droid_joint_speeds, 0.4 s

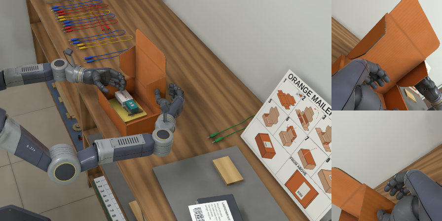R joints 16 50 -19 37 107 -62 -5, 684 -85 982, -7 100 0, 100 7 0, 38, tips 15 30 122, 21 83 125, 4 83 125, -13 81 121, -28 83 109. L joints 57 19 -67 84 102 -32 1, 560 60 928, 21 -98 -6, -98 -21 -5, 52, tips 15 -13 124, 21 -80 125, 4 -80 125, -12 -81 121, -25 -83 109. Torso joints 558. Base. Camera 165 -1164 1925, 34 68 -65, 91 -41 4

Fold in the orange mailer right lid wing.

[0.00, -0.03, 0.01, 0.00, 0.00, -0.01, -0.03, 0.29, 0.002, -0.037, -0.005, 0.000, -0.015, 0.000, 0.000, -0.013, -0.001, 0.000, -0.009, 0.000, 0.000, -0.005, 0.000, 0.00, 0.00, 0.00, 0.00, 0.00, 0.00, 0.00, 0.46, 0.000, 0.000, 0.000, 0.000, 0.000, 0.000, 0.000, 0.000, 0.000, 0.000, 0.000, 0.000, 0.000, 0.000, 0.000, 0.000, 0.000, 0.000, 0.000]
